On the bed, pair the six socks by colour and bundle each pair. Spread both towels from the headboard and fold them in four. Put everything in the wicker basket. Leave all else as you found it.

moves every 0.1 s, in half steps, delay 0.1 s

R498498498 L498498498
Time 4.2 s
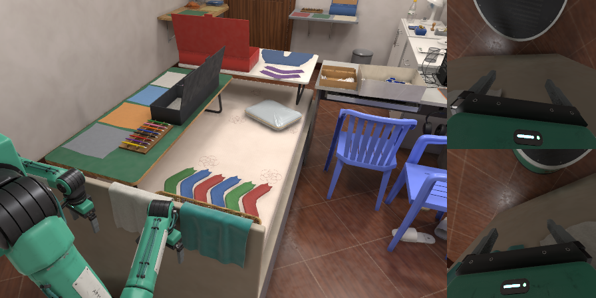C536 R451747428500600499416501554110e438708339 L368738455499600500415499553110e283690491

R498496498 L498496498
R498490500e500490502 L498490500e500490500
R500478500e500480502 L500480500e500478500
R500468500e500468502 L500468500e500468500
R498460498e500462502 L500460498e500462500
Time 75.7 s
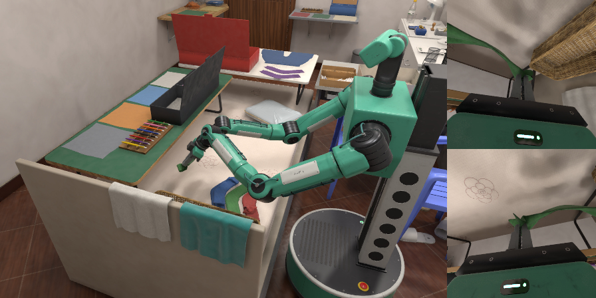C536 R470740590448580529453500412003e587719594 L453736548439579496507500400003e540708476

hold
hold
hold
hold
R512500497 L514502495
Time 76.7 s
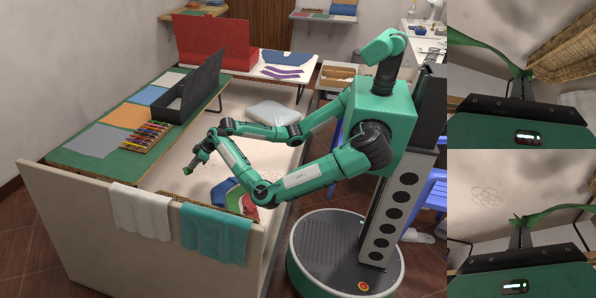C536 R478742587449582527453500412003e592723595 L461740544441580496507500400003e542711470

R551522480498500496500 L553526478502498494500
R549524482498500496500 L551528478
R549524482498500494500 L549528478500500494500e516520471
R549526482 L549528480500500494500
R547526483498500496500 L547528481500500494500
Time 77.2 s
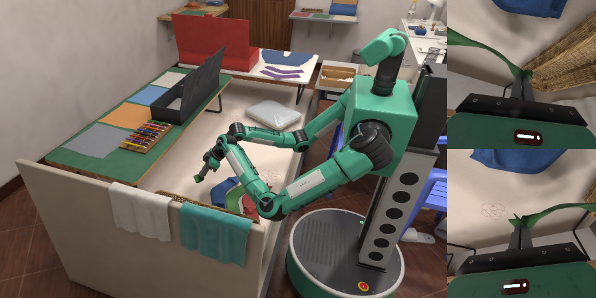C536 R491749582452584526453500412003e601731594 L474747539445583496508500400003e548718462

R547528483498500496500 L547530483500500494500
R545528483498500496500 L545532483500500496500
R543530483498500496500 L545534481500500496500
R543530485498500496500 L545534483500500494500
R543532485498500496500 L543534483500500494500
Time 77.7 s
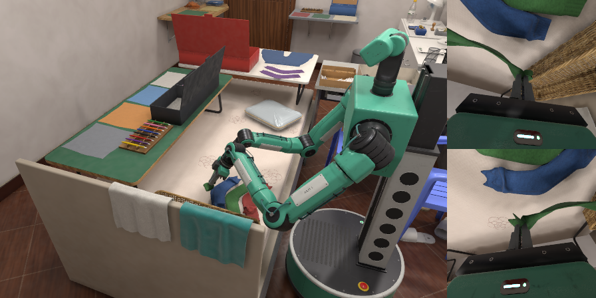C536 R502756578455586524453500412003e610738592 L486755534448586496508500400003e554724455

R543532485498500496500 L543534483500500496500
R543534485498500494500e530516502 L543534483502500496500e520514476
R541534485 L543536485502498494500
R539534485498500496500 L541538485
R539538485 L539538487500500498500
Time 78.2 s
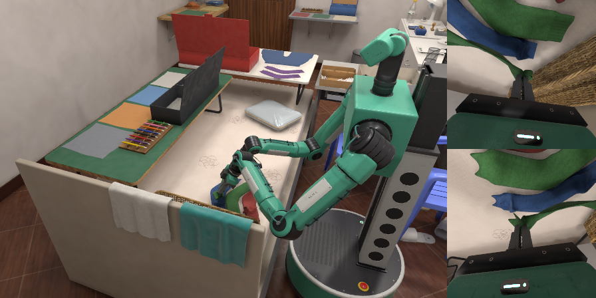C536 R513765574458588523453500412003e619743592 L497765530453588496509500400003e560729449

R539540485 L537540487
R539544487 L537542487
R537544487 L537544487
R537542485 L537544485
R539542485 L537542485e523510480
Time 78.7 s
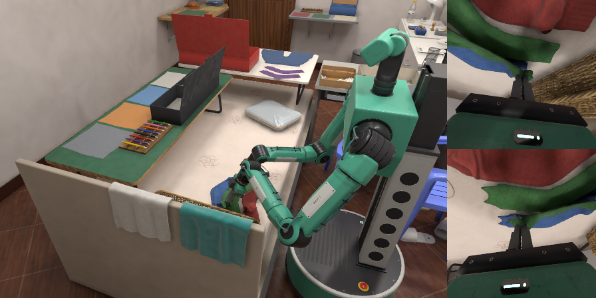C536 R523777570459588523453500412003e629748591 L506776526453588496508500400003e567734444

R537542487 L537542487
R535542487498500500500 L535542487
R527536490 L529536490
R520526493 L522526492
R510512497
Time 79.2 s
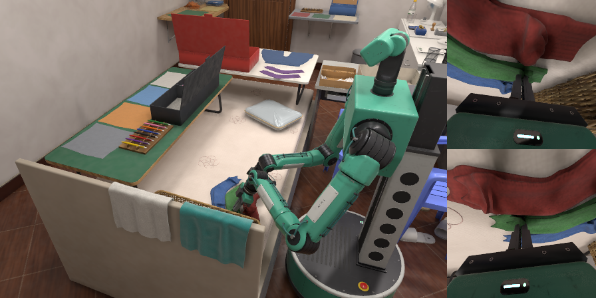C536 R531787567459588522453500412003e638751590 L515787523453588496508500400003e574737439

R506504500 L504504500
hold
L502498500
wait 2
R502498502 L500498500
R502498504 L498498500
hold
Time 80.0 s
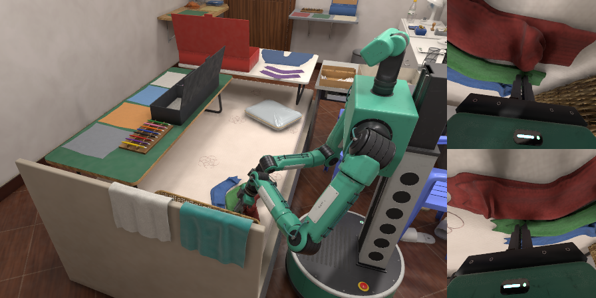C536 R532788567459588522453500412003e640751590 L516788523453588496508500400003e575737439

hold
R502498500
hold
R504500504500500500537 L502500496500500500537
R507500510 L503500488
R509502515 L503502482
R509502517 L503502482
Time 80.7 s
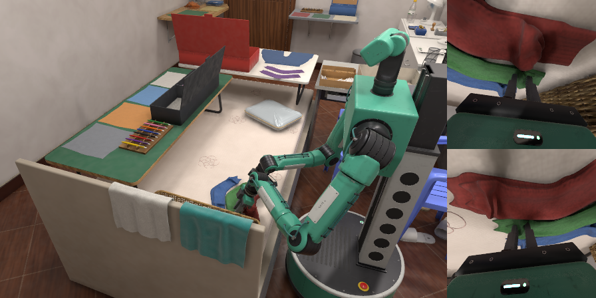C536 R533789568459588522453500412026e640751591 L515788522453588496508500400030e575737438

R509502513e505500516 L501500486
L502498494
R502498502
hold
hold
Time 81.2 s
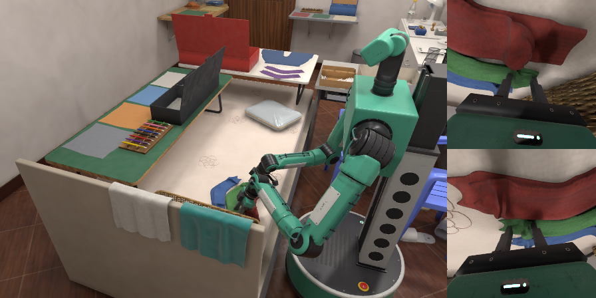C536 R534789571459588522453500412040e642751593 L515789519453588497508500400040e576737435

R500482500 L502484500
R502466500 L502468500
R502452500 L500452500e484488497
R502450502 L500448500
R496458504496508494500 L498454502500500496500
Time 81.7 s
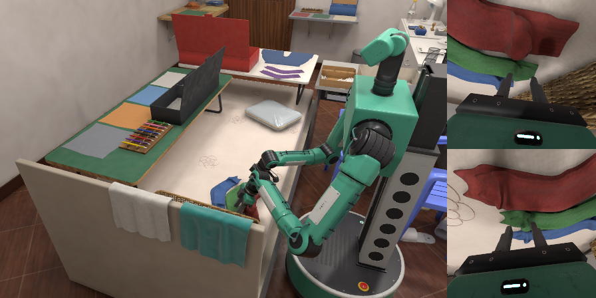C536 R534782571459588522453500412040e641751593 L515782519453588497508500400040e574736434

R494474506491516489500 L496468504500498494500
R489484513489520487500 L489476509499498492500
R483486519489520485500 L483480511499498492500
R474486528489520485500 L475480514501498492500
R468488534489520485500 L469484516501496492500
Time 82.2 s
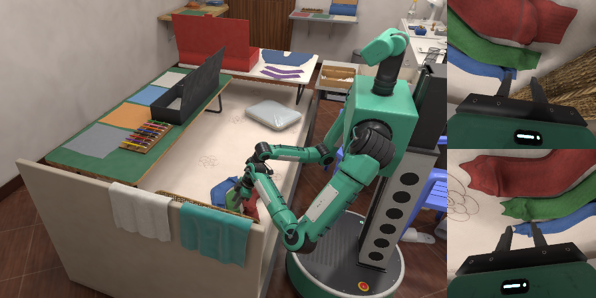C536 R531776574472594519440499420040e634749589 L513775521459591496509500400040e570734437

R465490541489520485500 L465486521499498492500
R463492541489520485500 L464490523499498492500
R467494537491516489500 L467492518499498492500
R474496528493512492500 L475494514
R487496517496506496500 L486496507500500498500
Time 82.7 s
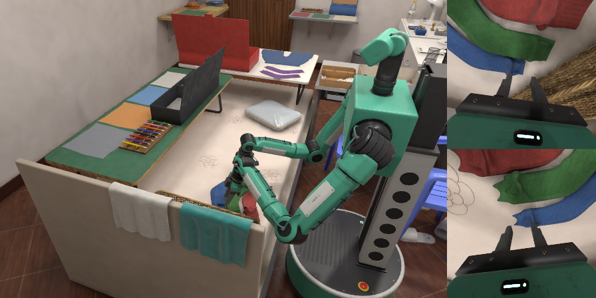C536 R522775583486598514428500431040e619744588 L503773525466594495512499401040e564732445

L496498504
hold
hold
R496504500500500500520 L510480495e493494490
R492508501500502498500 L517460491
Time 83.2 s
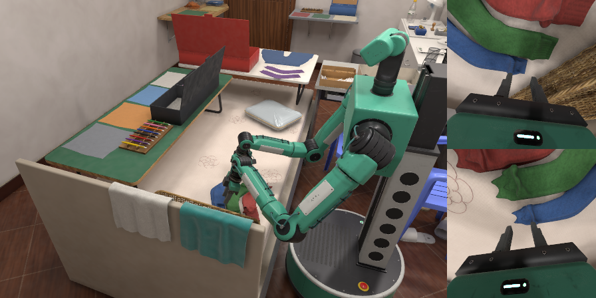C536 R521775584488598513427500432040e617742588 L502772526466594495512499401040e563731447

R486512499498502498500 L529438482
R482514497498500498500 L540428475502500500500
R484516499498500498500 L546432471
R490516499498500498500 L550446468
R498516500498500498500 L552460464500504498500
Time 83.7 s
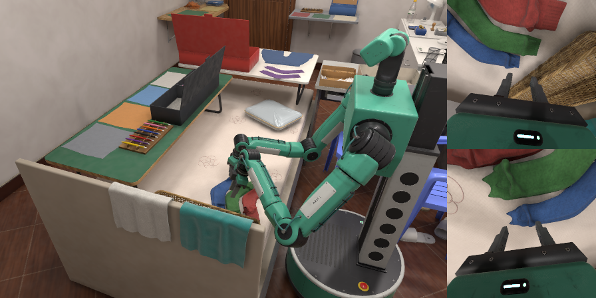C536 R517779584490599511426500433060e613740587 L511757521466594497511501401040e563730440

R500516500 L555470460500508496500
R500516500 L557476454500510494500e516490447
R502516500 L559478452498510494500e518488443
R502514502 L562480447498510496500e524486440
R502514502 L564482445500510496500e529486436
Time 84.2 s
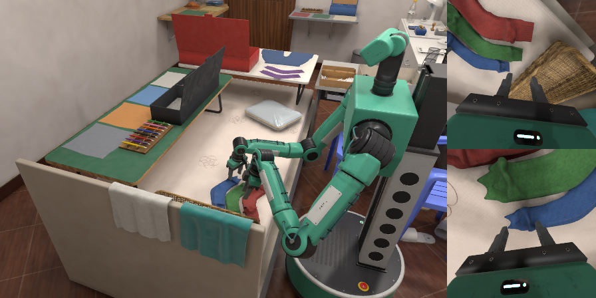C536 R516783584491599511426501432060e613740587 L526750509469595499504500400040e568728428

R502514502 L566486439500510496500
R502514500 L570488437500510494500
R502514500 L573490433500510494500
R502512500 L571492433500510496500
R502510502 L560496442500508496500
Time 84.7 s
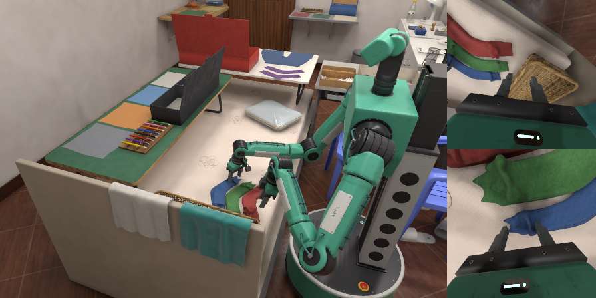C536 R516788584491599511426501432060e613740587 L543747493472596502494500400040e578723408

R500506502 L545498457500506496500
L526498478
R500500500 L510498493
hold
hold
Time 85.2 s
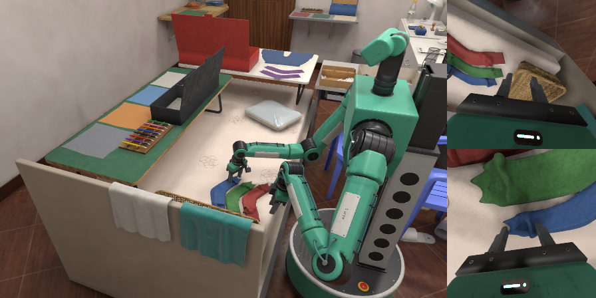C536 R516789584491599511426501432060e613740587 L551746485474597503491501400040e585716396

hold
L502498500
hold
R502500502
R502504502
R502506500
R500504500
R500504500
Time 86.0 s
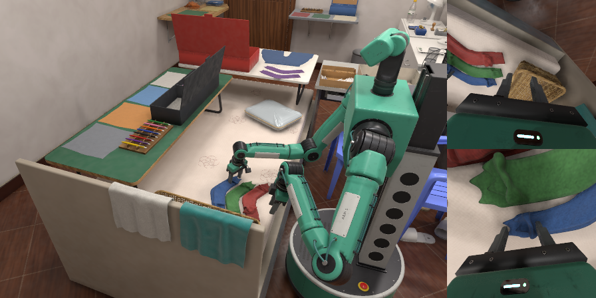C536 R516790584491599511426500432060e614741587 L551746485474597503491501400040e585716396

R502504502
R502504500
R502504502
hold
R502504502
hold
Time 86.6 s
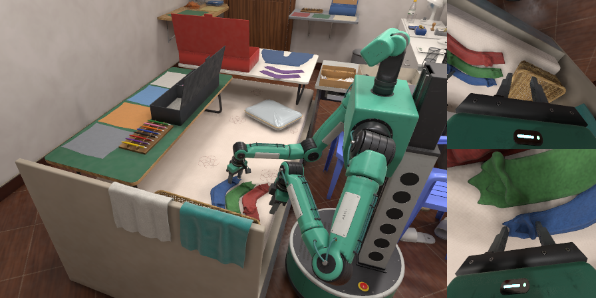C536 R516791584490599510426500432060e614741586 L551746485474597503491501400040e585716396

hold
R502504500500500500497
R500504500
R500504498
R498504498
R498504498502500498497
hold
R500502498500500500497
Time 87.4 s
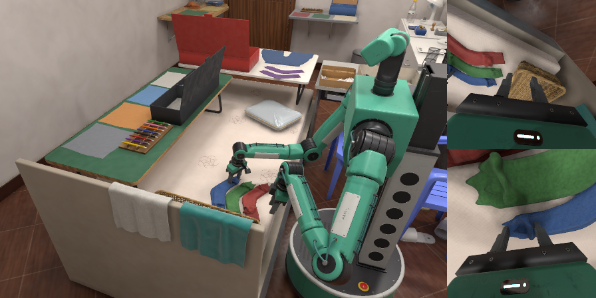C536 R515791583490599510426500432054e613740586 L551746485474597503491501400040e585716396

R498504498
R498504498500500500497
hold
R500502498502500500497
R498504496
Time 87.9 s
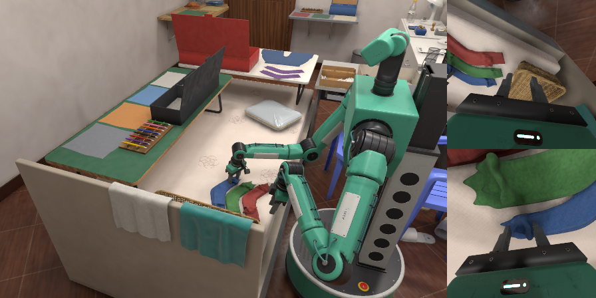C536 R515791583490599510427500432047e612740586 L551746485474597503491501400040e585716396

R498504498500502500497
R498504496
R498502498500500498497
R498502496
R498504498502500500497
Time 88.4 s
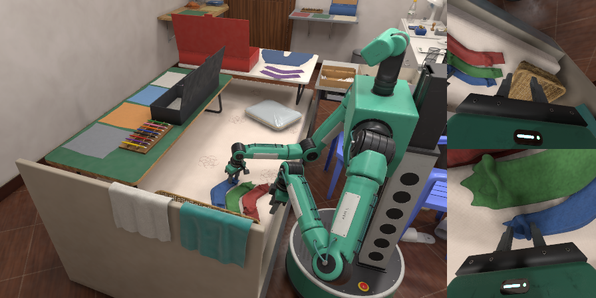C536 R514791582491599510426500432037e611739585 L551746485474597503491501400040e585716396

R498504496
R498502498500500500497
R498502496
R498504498500500500497
R498504496
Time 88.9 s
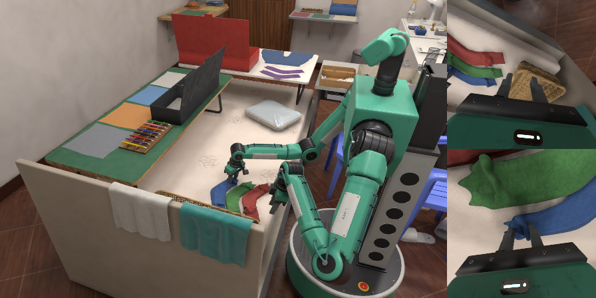C536 R513791581491599510426500432031e611739585 L551746485474597503491501400040e585716396

R500502498500500500497
R498502496
R500504498500500500497
R498504496
R500504498500500500497
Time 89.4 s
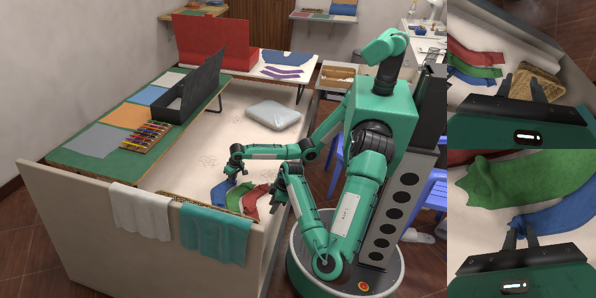C536 R512791580490599510427500432021e610738584 L551746485474597503491501400040e585716396

R498504496
R500504498500500500497
hold
R502504500500500500497
hold
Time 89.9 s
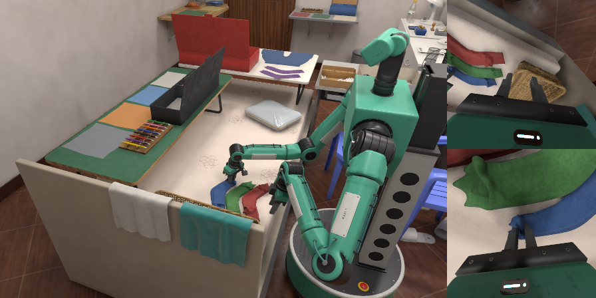C536 R512791580490599510427500432014e609738584 L551746485474597503491501400040e585716396

R502504502500502500497
hold
R504504502500500498497
hold
hold
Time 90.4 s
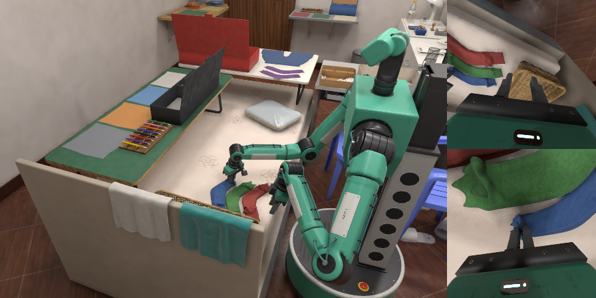C536 R511791579490599510426500433007e609738584 L551746485474597503491501400040e585716396

hold
R504504502500500500497
R504504502500500500504
hold
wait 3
Re497498514
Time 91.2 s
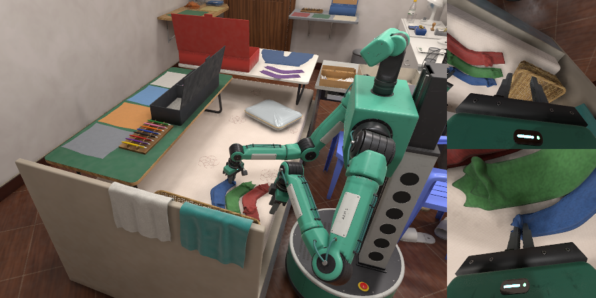C536 R511791579490599510426500432007e609738584 L551746485474597503491501400040e585716396

Re493494541
Re488490559
Re487484565
Re485480565
R504506502e481474564
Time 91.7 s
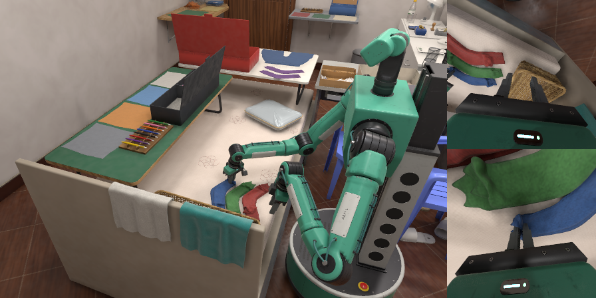C536 R511790579490599511426500432007e607736594 L551746485474597503491501400040e585716396

R506506502e480472560
Re478468556
R506506502500500498500e478466550
R506498502502500496500e480474530
R504488500504498496500
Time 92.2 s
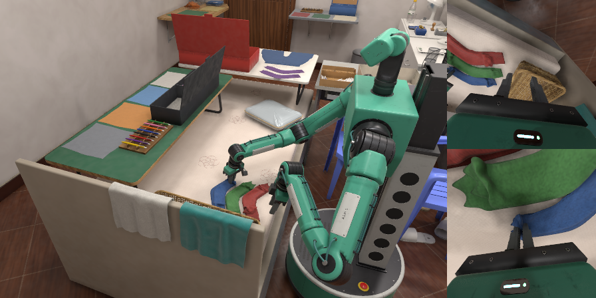C536 R511790579490599511426500432007e602729609 L551746485474597503491501400040e585716396

R498476494506496496500
R493464490508494497500
R489464487510494497500
R489468483510494497500
R484474479512494495500
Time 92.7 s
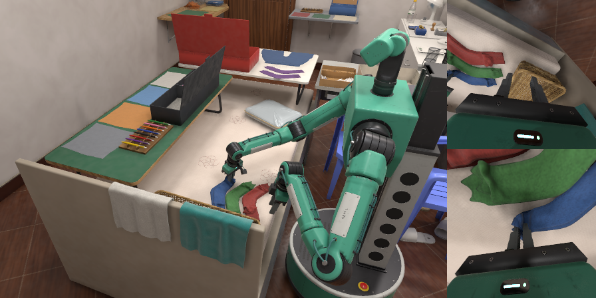C536 R510784577492598517429507430007e598725609 L551746485474597503491501400040e585716396

R482476477512492495500
R480478473514492495500
R478484472514492497500
R476490470514492497500
R476496472516490497500
